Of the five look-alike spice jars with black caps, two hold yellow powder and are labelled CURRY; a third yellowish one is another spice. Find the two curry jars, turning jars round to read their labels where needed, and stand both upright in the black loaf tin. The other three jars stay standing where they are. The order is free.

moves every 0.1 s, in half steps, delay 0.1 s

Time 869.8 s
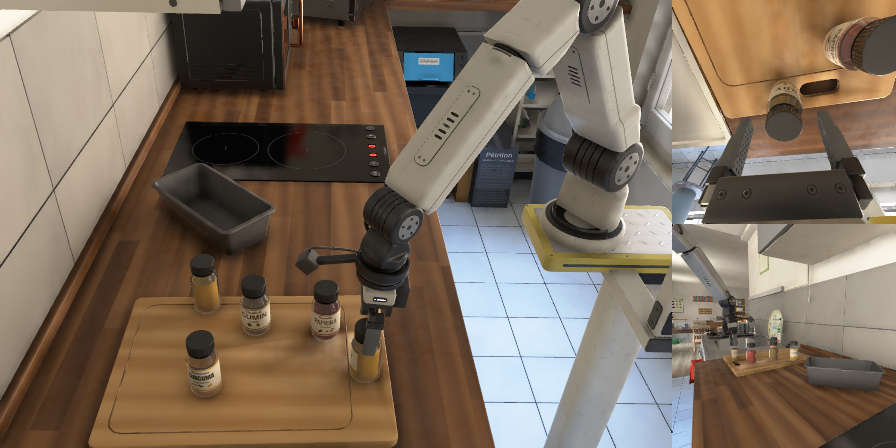C536 R516657405489599500499500600068

hold
hold
R500500500500500500460
R500500500500500500460
R500500500500500500460
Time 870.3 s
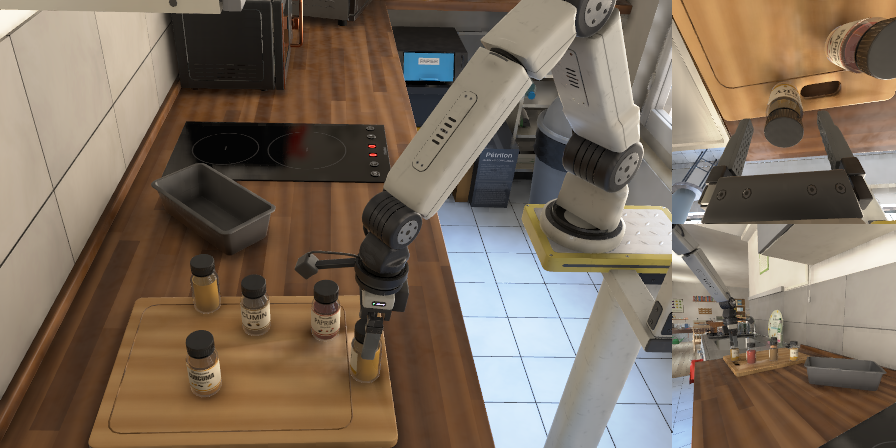C536 R516658405489599500499500600068

R500500500500500500460
R500500500500500500490
R500500500500500500490
R500500500500500500490
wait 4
R500476500
R498448500
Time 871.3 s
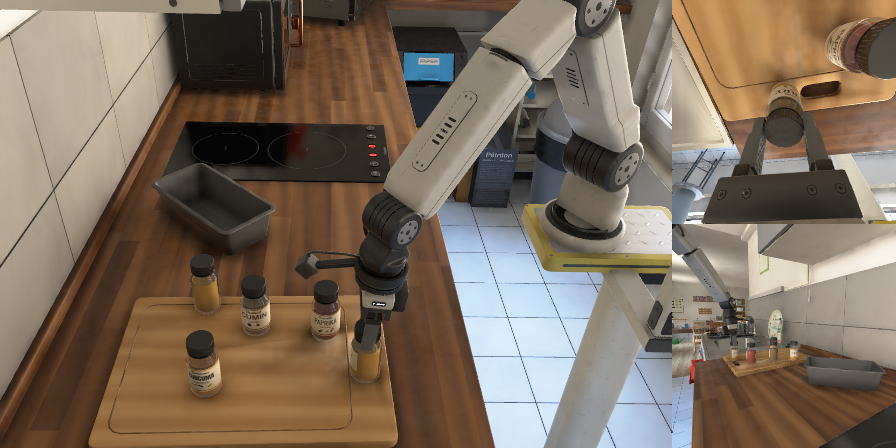C536 R516658405489599500499500600036

R495414505
R491394514
R478390530
R466402548
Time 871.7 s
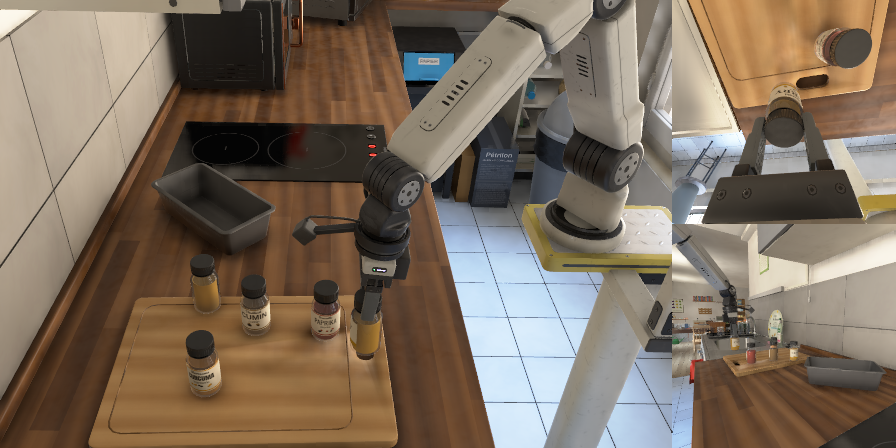C536 R515641407489599500499500600036

R452434568
R438464585
R429486596500500500500
R429496600
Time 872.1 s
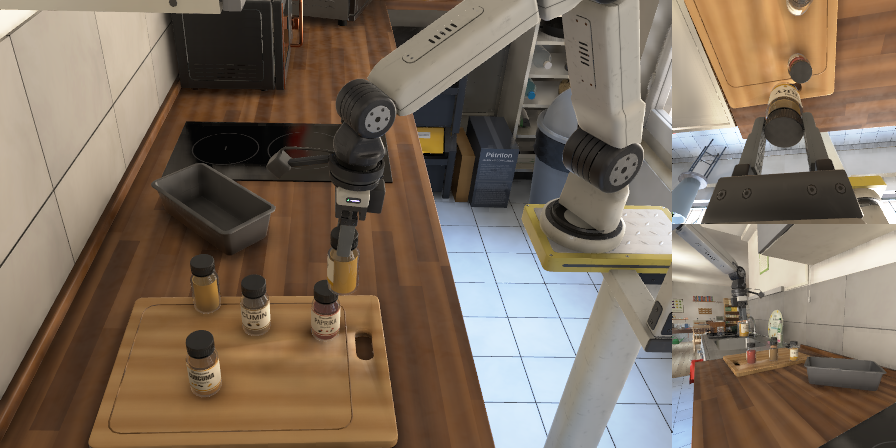C536 R505626421489599499499500600036

R429500600
R427500597
R427500599
R429500600
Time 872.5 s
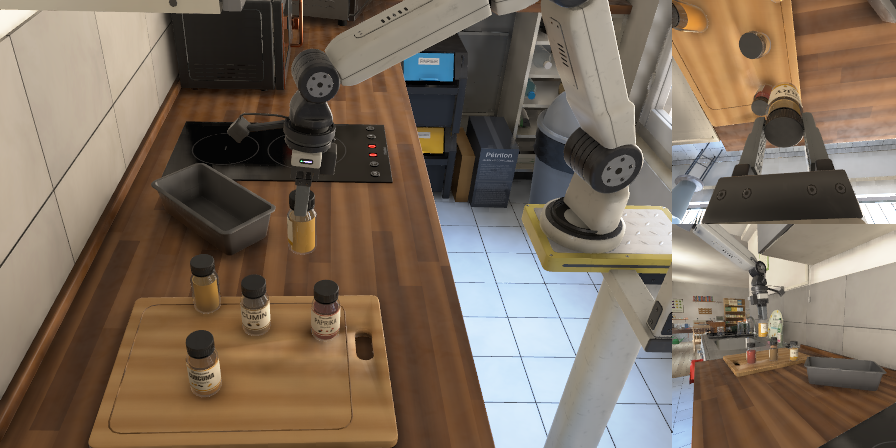C536 R489626442490599499499501600036

R429502600
R429502598
R427504597
R427506599
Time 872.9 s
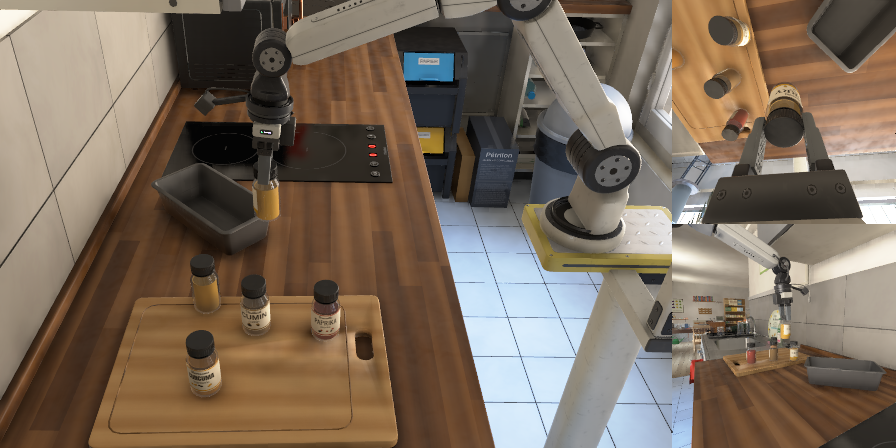C536 R474626463490599499499501600036

R429514600
R432524594
R440538582
R452548566
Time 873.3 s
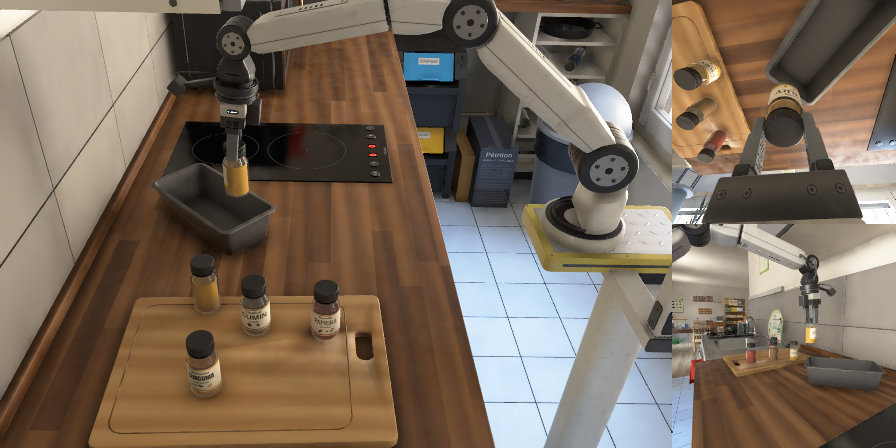C536 R459629484490599499499501600036

R469548541
R486540520
R495520505
R498506502
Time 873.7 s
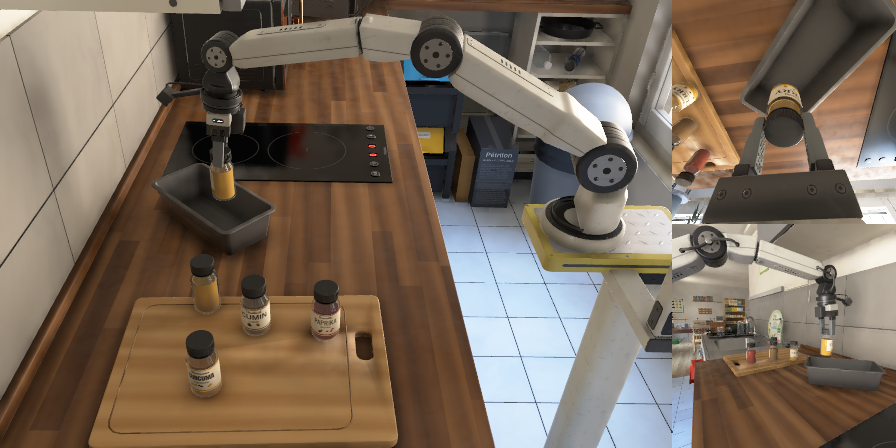C536 R451639494489599499499500600036

hold
hold
R500514498
R500532498
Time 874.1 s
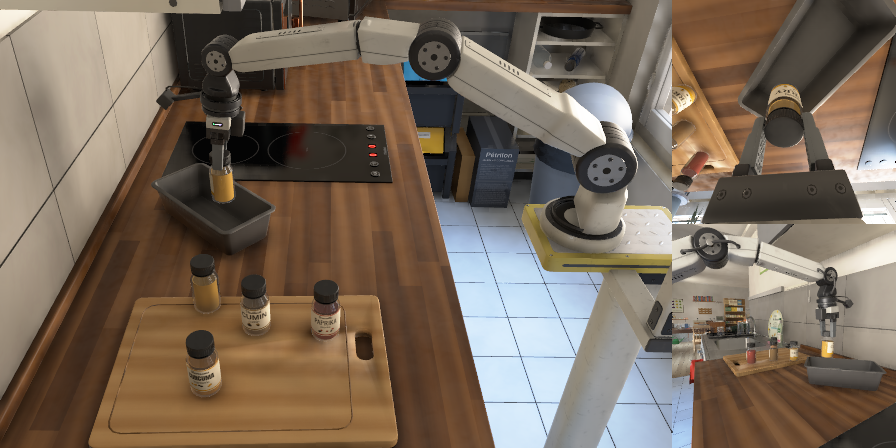C536 R451640495489599500499500600036

R500548498
R500556498
R500560498
R500556498
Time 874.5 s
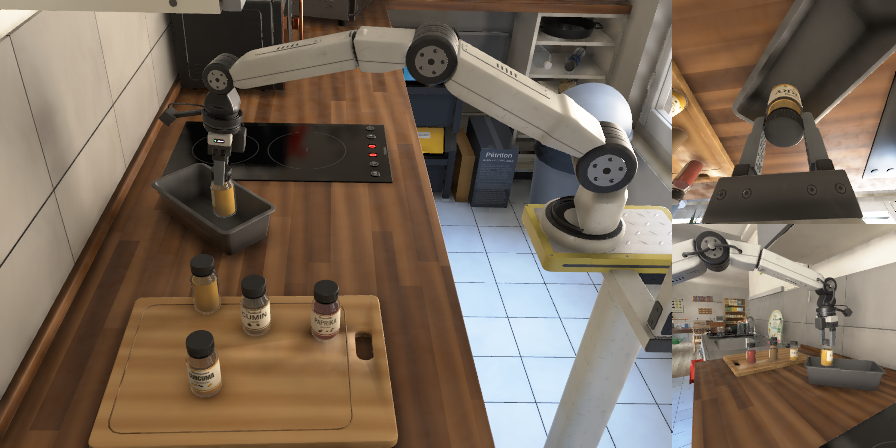C536 R451650494489599500499500600036

R500544498
R500532500
R500522500
R500514500
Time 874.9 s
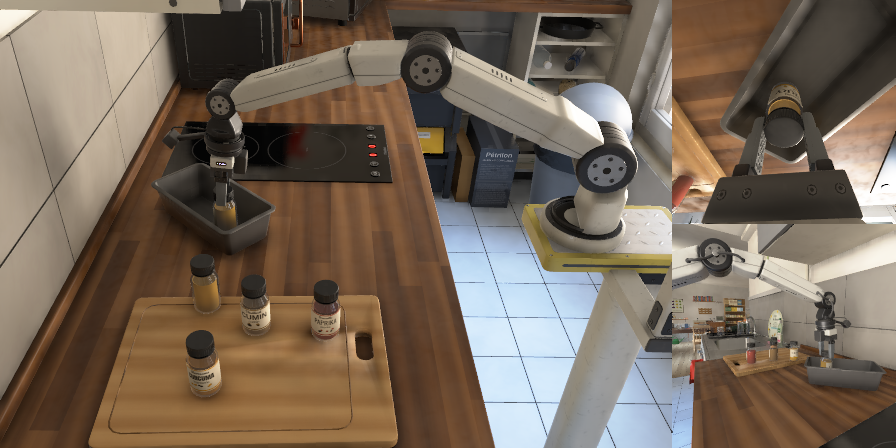C536 R451660494489599500499500600036

R500506500
hold
hold
R500502500500500500532
R500500498
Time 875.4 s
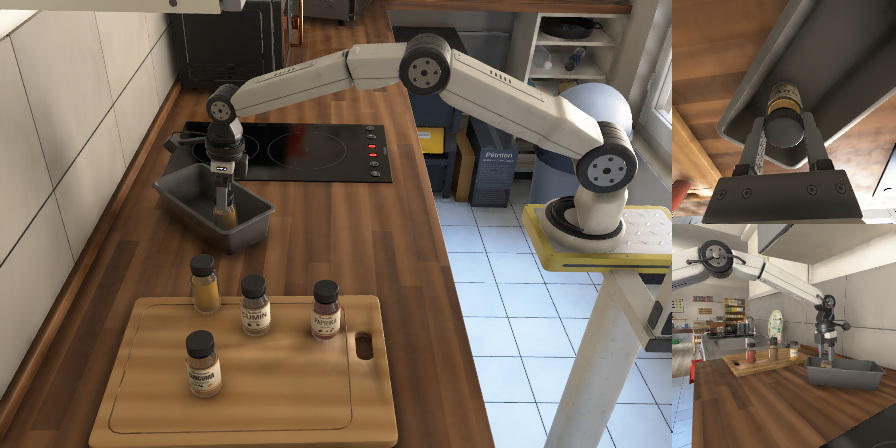C536 R451661494489599500499500600036

hold
hold
R500498500
hold
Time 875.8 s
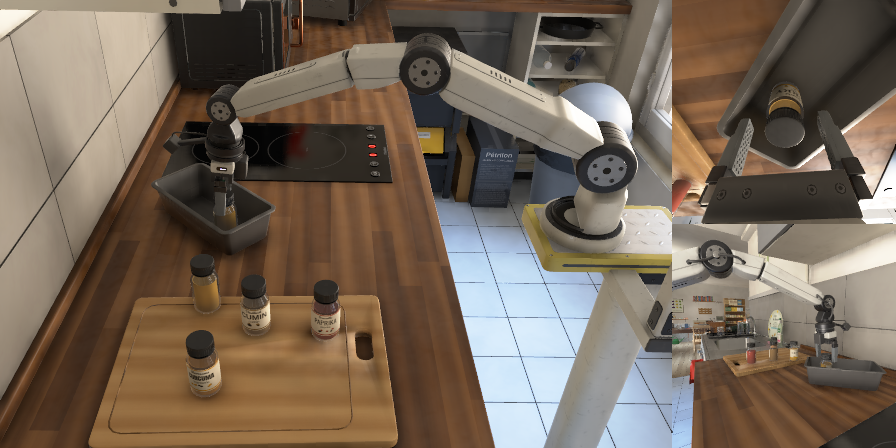C536 R451661494489599500499500600068

hold
hold
R500476500
R500452498
R501428484500500502500
